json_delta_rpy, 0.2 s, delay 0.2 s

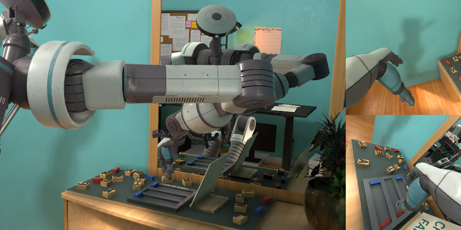R 607 -328 133, 2 -3 -100, 85 52 1, 39, tips 22 17 153, 21 99 154, 9 54 93. L 703 304 484, 0 0 -100, -100 0 0, 119, tips 22 14 152, 30 -130 154, 6 -130 154. Camera -969 -748 649, 95 24 -17, 25 -97 3

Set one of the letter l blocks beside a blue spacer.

{"right": {"position": {"x": -25.6, "y": -20.8, "z": 0.6}, "rotation": {"roll": -1.6, "pitch": -1.3, "yaw": 9.3}}, "left": {"position": {"x": -0.1, "y": -0.3, "z": 0.0}}}
